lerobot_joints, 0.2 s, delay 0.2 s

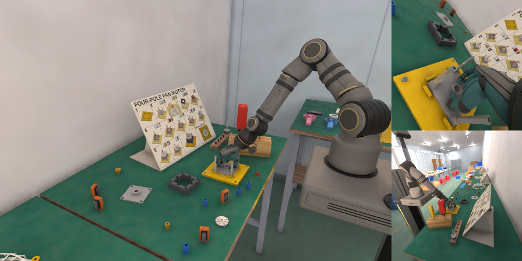R joints 45 49 37 122 14 -13 -56, 470 -1 15, -2 2 -100, 96 28 -2, 11, tips 14 23 91, 16 55 91, 5 38 52. Torso joints 592. Base. Camera 150 857 577, 44 -81 -40, -88 -48 1
{"j1.pos": 44.9, "j2.pos": 49.2, "j3.pos": 37.2, "j4.pos": 122.2, "j5.pos": 14.1, "j6.pos": -13.4, "j7.pos": -55.5, "grip.pos": 13, "thumb_x.pos": 13.7, "thumb_y.pos": 23.1, "thumb_z.pos": 90.6, "index_x.pos": 15.6, "index_y.pos": 55.1, "index_z.pos": 91.0, "middle_x.pos": 5.2, "middle_y.pos": 37.9, "middle_z.pos": 52.4, "t1.pos": 591.7, "forward.pos": 0.0, "left.pos": 0.0, "turn_left.pos": 0.0}

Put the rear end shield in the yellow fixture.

{"j1.pos": 44.8, "j2.pos": 49.3, "j3.pos": 37.1, "j4.pos": 122.1, "j5.pos": 14.2, "j6.pos": -13.4, "j7.pos": -55.5, "grip.pos": 29, "thumb_x.pos": 12.7, "thumb_y.pos": 14.3, "thumb_z.pos": 91.4, "index_x.pos": 13.6, "index_y.pos": 64.6, "index_z.pos": 91.6, "middle_x.pos": 5.2, "middle_y.pos": 35.9, "middle_z.pos": 58.4, "t1.pos": 591.7, "forward.pos": 0.0, "left.pos": 0.0, "turn_left.pos": 0.0}
